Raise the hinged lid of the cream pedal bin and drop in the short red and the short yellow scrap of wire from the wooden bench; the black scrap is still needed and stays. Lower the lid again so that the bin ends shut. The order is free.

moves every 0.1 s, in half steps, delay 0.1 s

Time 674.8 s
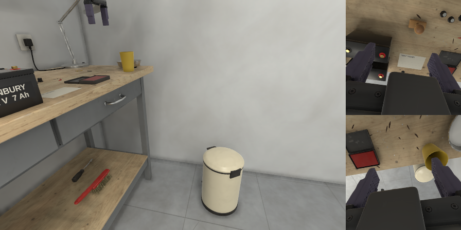C523 R418484484500600500526500597094e481386509 L359486393500600500526500597094e419460332

hold
B503496495
B510487484
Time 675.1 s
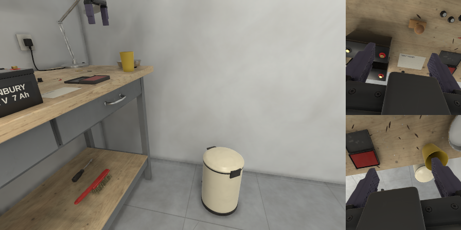C523 R419484485500600500526500597094e481386509 L359486394500600500526500597094e419460333

B519475469
B526464456
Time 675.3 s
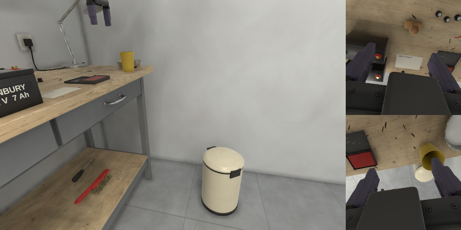C523 R423484496500600500532500595094e485386515 L358486409500600500532500595094e416460342

B530457447
B532455444
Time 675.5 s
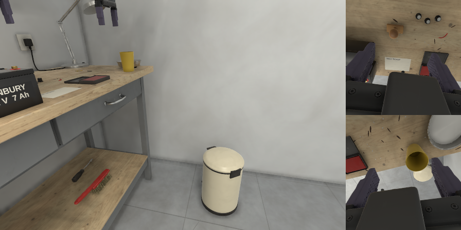C523 R428484508500600500538500593094e493386524 L358486425500600500538500593094e410460357

B531457447
B527463454
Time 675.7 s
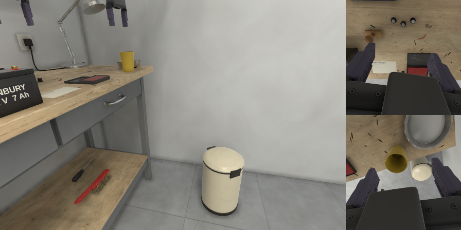C523 R438484526500600500547500588094e503386533 L360486451500600500547500588094e406460374

B520473465
B511485480
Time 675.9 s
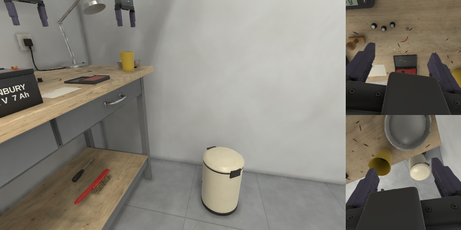C523 R443484533500600500551500586094e510386539 L361486461500600500551500586094e403460386

hold
hold
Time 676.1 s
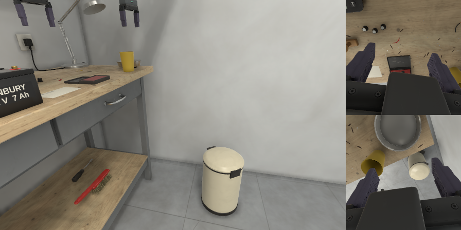C523 R444484535500600500552500586094e511386541 L362486464500600500552500586094e403460389

hold
hold
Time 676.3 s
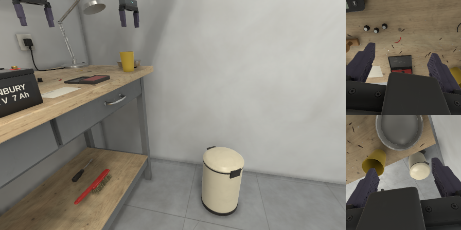C523 R444484534500600500551500586094e511386540 L362486463500600500551500586094e403460388

hold
hold
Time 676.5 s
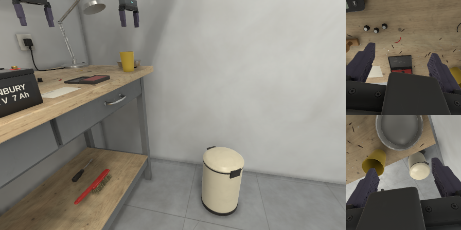C523 R444484534500600500551500586094e511386540 L362486463500600500551500586094e403460388

R474506478500490500460 L509514499500506500460
R443512457500482500460 L517528497500514500460
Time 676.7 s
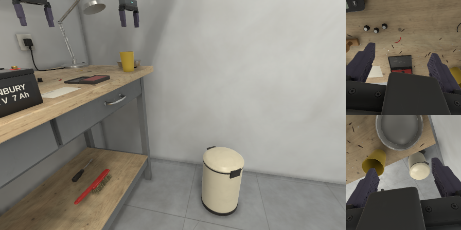C523 R440485531500600500547500588094e508386541 L363488463500600500554500584094e404461388

R421518444500476500460 L519538493500518500460
R413522441500472500500 L522542490500518500500
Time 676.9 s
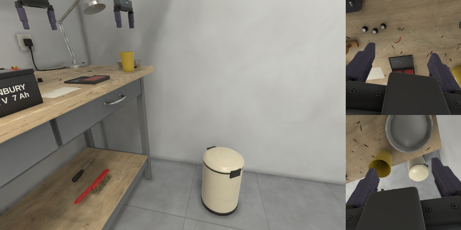C523 R433486527500600500541500591093e497386542 L365491462500600500559500581085e406462386

R408526444500470500500e380500500 L523544487500520500460
R404530449500470500460e379504491 L522546485500520500462e513510486
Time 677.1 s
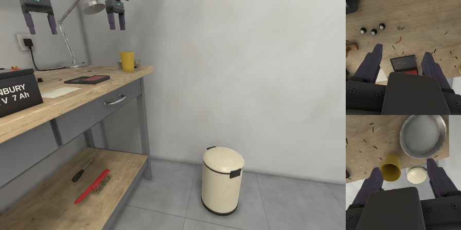C523 R423489520500600500530500595064e484386543 L367496461500600500565500576056e408464383

R402534457500470500467e383512482 L519546485500520500500e525514479
R400538463498470501500e390518473 L519546485500520500500e519512489
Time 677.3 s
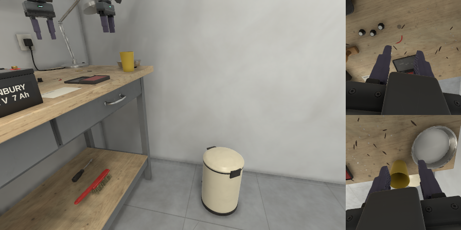C523 R413493516501600500519500598035e471387541 L369501459500600500570500571032e411465381

R401542469499472503500e397522465 L521544484502520499500e524512477
R401546476501472502500 L518544483503520501500e521512476
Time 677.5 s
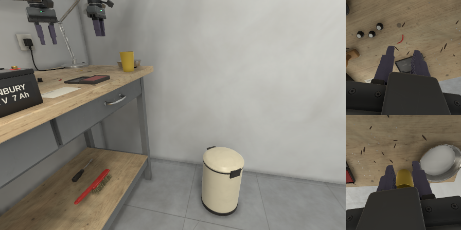C523 R402498512500600500508500600031e459390537 L372506458500600500576500565032e413466379

R403552484500470500500 L518546483500520500500
R407556491500470500500 L514546485500520500500
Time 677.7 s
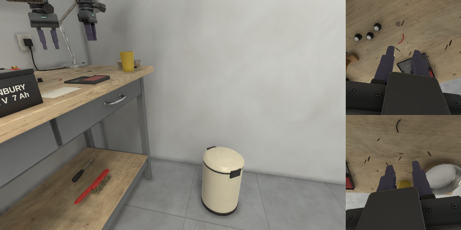C523 R391504510501600500497500600031e448393531 L374511456500600500580500559032e415468376

R415556500501474502500 L513544486500520500500
R423560507501474502500 L513542486500518500500
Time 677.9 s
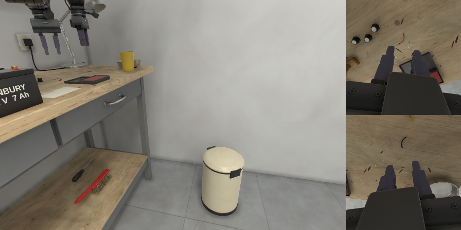C523 R379511510501600500484500599031e439398525 L375517454500600500586500551032e416468374

R436560516501476502500 L512538489500516500500
R447558521501478502500 L510534490500514500500
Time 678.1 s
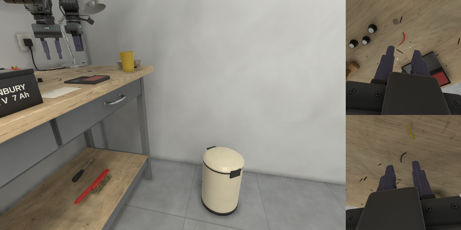C523 R374517511500600500477500597031e433403518 L376520453500600500588500548032e417469372

R463550524501484502500 L507528492500512500500
R475538521500488500500 L505520493500510500500
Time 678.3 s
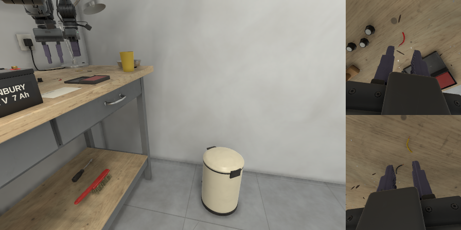C523 R369522513500600500470500595031e429408513 L377524452500600500590500543032e418469371

R489520513 L503512498
R496506505501498502500 L502504499
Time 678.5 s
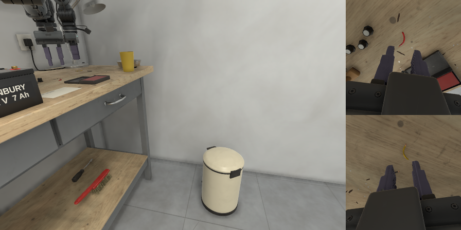C523 R368525515500600500467500595031e427410509 L377525451500600500591500541032e418469370

hold
R501500502
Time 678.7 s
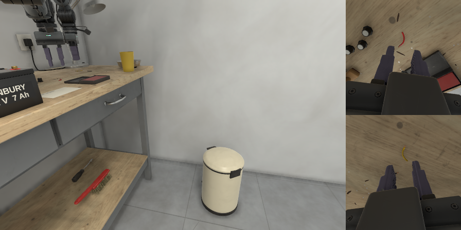C523 R368525515500600500467500594031e427410510 L378525451500600500591500541032e418469370

hold
hold
R499522503 L497522499
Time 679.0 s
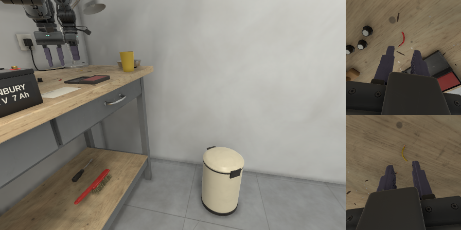C523 R368525515500600500467500594031e427410510 L377525451500600500591500541032e418469370

R498546504500498500500 L496546500500498500500
R500560500 L496556500
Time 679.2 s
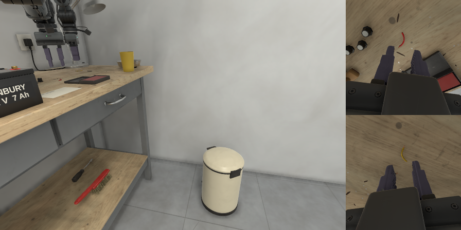C523 R367528516500600500467500594031e426414507 L377528451500600500591500542032e417469371

R500558500500498500500 L498556501502498499500
R501546502 L500546500
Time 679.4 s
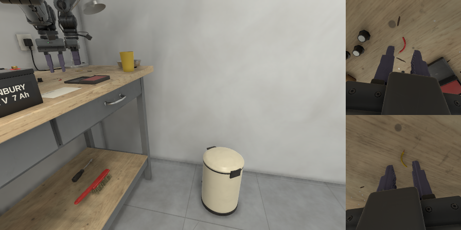C523 R367535515500600500466500594031e425420501 L377535451500600500591500542032e416469371

R500534500 L500532500
R498518501 L498516501
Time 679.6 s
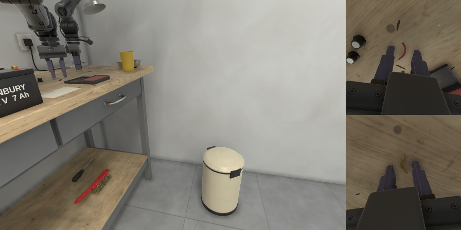C523 R368539515500600500466500594031e424424496 L377539451500600500590500543032e416469371

hold
hold
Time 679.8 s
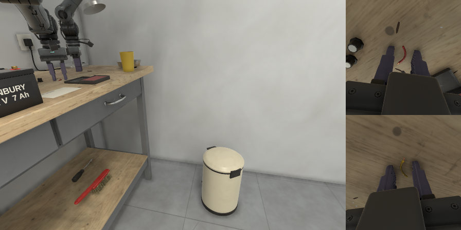C523 R367540516500600500466500594031e424425495 L377540451500600500590500543032e416469371

R500504500500500500469 L500502500500500500468
hold
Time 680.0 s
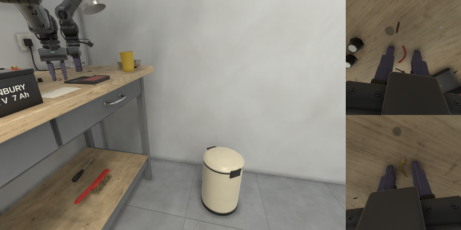C523 R367540516500600500466500594031e424425495 L377540451500600500590500543033e416469371

hold
hold
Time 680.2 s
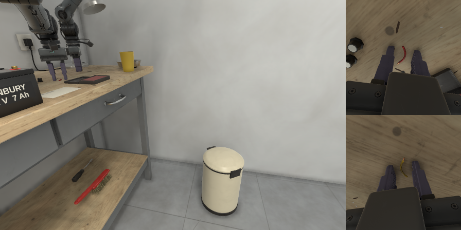C523 R367540516500600500466500594031e424425495 L377540451500600500590500543031e416469371

hold
hold
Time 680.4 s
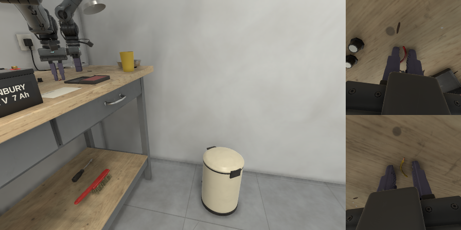C523 R367540516500600500466500594024e424425495 L376540451500600500590500543009e416469371

hold
hold
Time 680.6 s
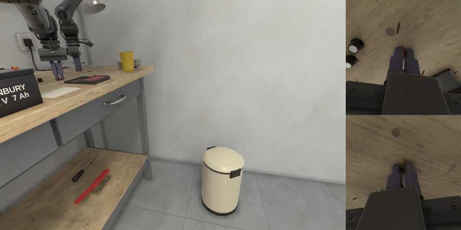C523 R367540516500600500466500594008e424425495 L376540451500600500590500543009e416469371

hold
hold
R502492496500498500497 L502492499500500500507
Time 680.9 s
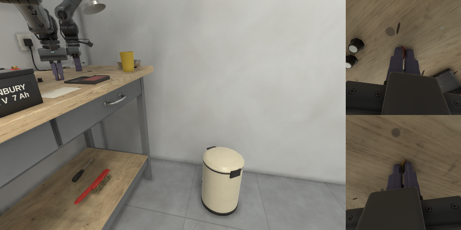C523 R367540516500600500466500594008e424425495 L376540451500600500590500543009e416469371

R502476496500496500500 L502480499501504502500
R502456499501490502500 L502466499505516504500
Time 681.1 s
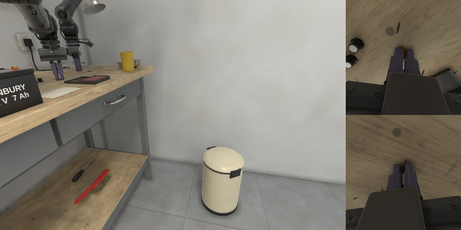C523 R368539515500600500465500594008e425422499 L377539451500600500591500543009e416469371

R502444496501482502507 L501458497508528509500
R506438490501478502500 L503456494510532510500
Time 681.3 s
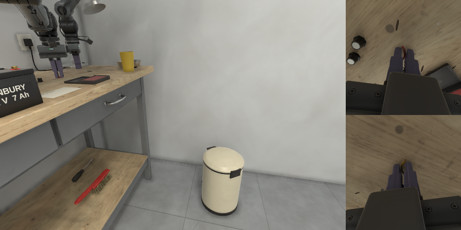C523 R368534515499600501460499592008e426416506 L377535451498600503594501535009e417470367

R507438484501476502500 L504454491510534510500
R511442480501476502500 L505454488510534510500
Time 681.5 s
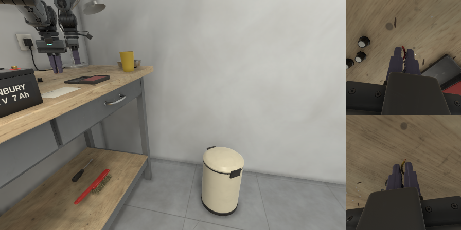C523 R368527514498600501452498588009e428409512 L377530450494600507597504523009e418471363

R516446475501476502500 L504456484509534511500
R520452466501476502500 L508460477508534509500
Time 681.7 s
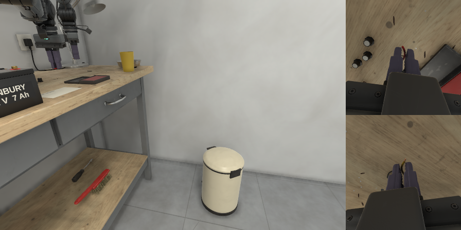C523 R370519511497600502442497582009e431404516 L378524448490599513599509507009e419471359

R523458459499476503500e515454526 L512464472510534510500
R526468453499476503500 L516470468510536510500
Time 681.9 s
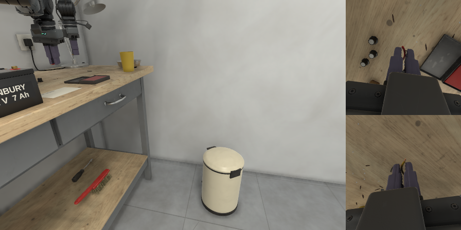C523 R372515507496600502437496577009e432399519 L379520446489598517599511497009e423472354

R529476451501478502500 L516478463509534511500
R527486455501480502500 L514486464508530509500
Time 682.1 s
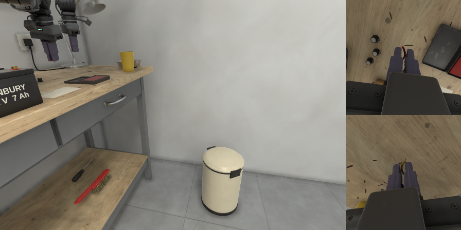C523 R376512501495600502429495570009e434396521 L381517441487596523597517482009e426472349

R521494460501484502500 L513494470508524507500
R512500477500490500500 L509498483504514502500
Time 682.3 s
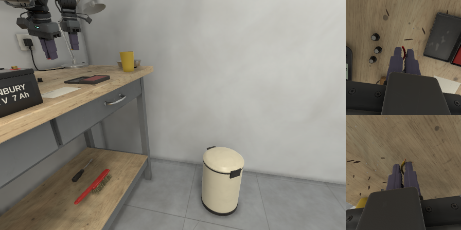C523 R378511497494600502425494566009e434395521 L382516439487596527595520475009e429472344

R503500494
hold
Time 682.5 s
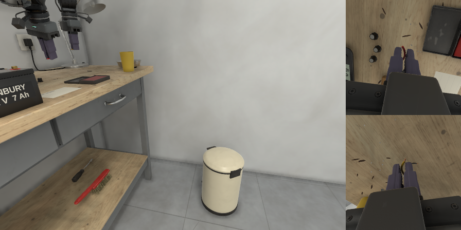C523 R379511495494600501423494564009e434395521 L383516437488595528593521471009e430471344

L498500501
hold
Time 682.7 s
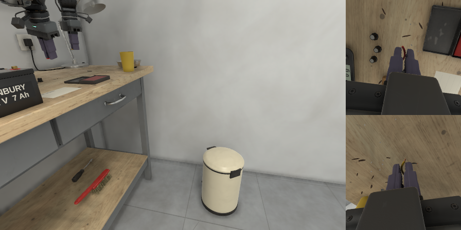C523 R379511495494600501423495564009e434395521 L383516437488595528593521471009e430471344

hold
hold
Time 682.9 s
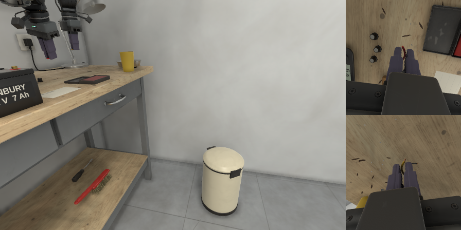C523 R379511495494600501423495564009e434395521 L383516437488595528594521471009e430471344

R499502498
hold
hold
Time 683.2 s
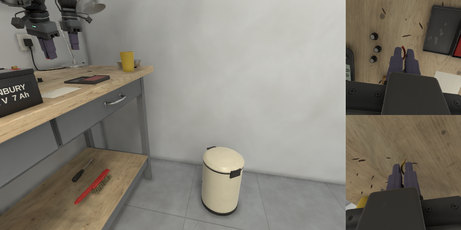C523 R378511495494600501423495564009e434395521 L383516437488595528594520471009e430471344

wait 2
B498498496
B495494488
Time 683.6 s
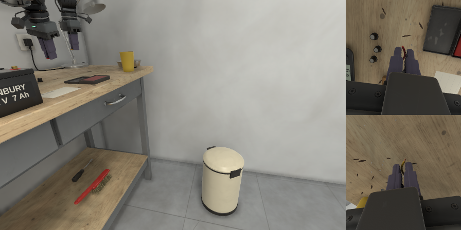C523 R379511495494600501424495564009e435395521 L383516438488595528593521471009e431471345

B492489478
R504500502 B490483470
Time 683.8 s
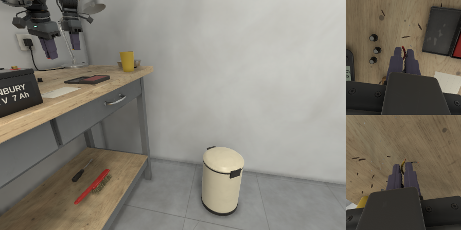C523 R383511498494600501425495566009e441395523 L385516440488595528593520469009e431471347

B487479462
B483476454
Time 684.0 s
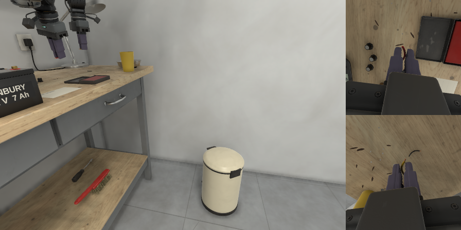C523 R392511504494600502428495570009e453395527 L392516446490595529591521464009e433471351

B480472447
B478469440
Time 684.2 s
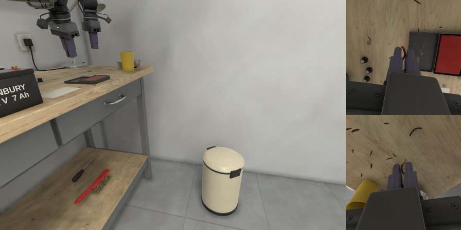C523 R406511512494600502434495575009e470395531 L402516455492595529588521457009e436471357

B476466434
B474463430
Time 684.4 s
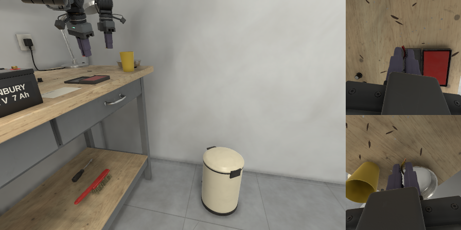C523 R425511522494600503441494581009e491395534 L415516464495595530584521449009e440471364

B472461426
B471460423
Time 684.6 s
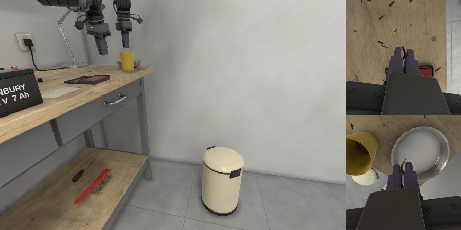C523 R448511530495600503451495587009e516395534 L432516474498595530578521440009e446471372

B470459421
B470459419
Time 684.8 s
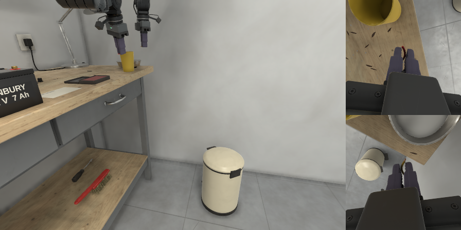C523 R474511535495600504461495592009e542395532 L451516482502595530570520431009e453471379

B470459419
B470459420
